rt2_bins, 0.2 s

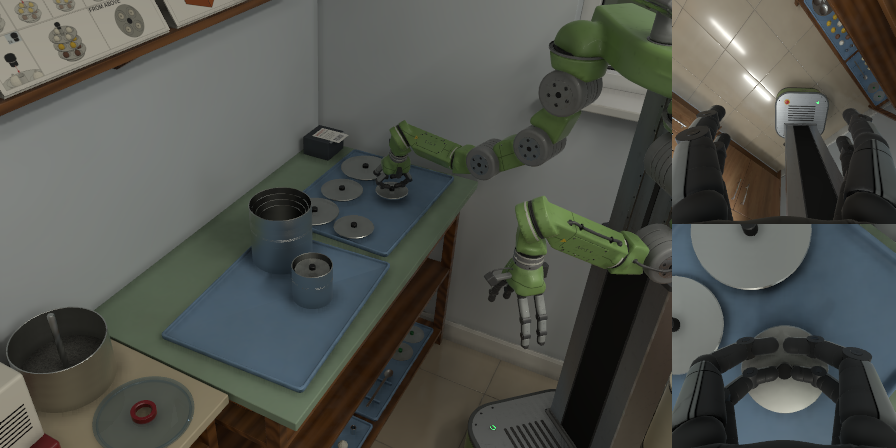R 315 -731 46, -3 -41 -91, -100 8 0, 3, tips 19 -12 128, 18 7 127, -18 15 131, -18 -14 131. L 355 157 228, 0 0 -100, 0 -100 0, 126, tips 18 74 147, 18 -74 147, -18 -74 147, -18 74 147. Base. Camera 1014 1064 1177, -23 -80 -56, -96 27 1

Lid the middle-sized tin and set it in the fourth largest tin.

0 130 130 152 128 128 128 254 128 129 128 128 127 128 128 126 127 128 129 127 128 128 128 128 128 128 0 128 128 128 128 128 128 128 128 128 128 128 128 128 128 128
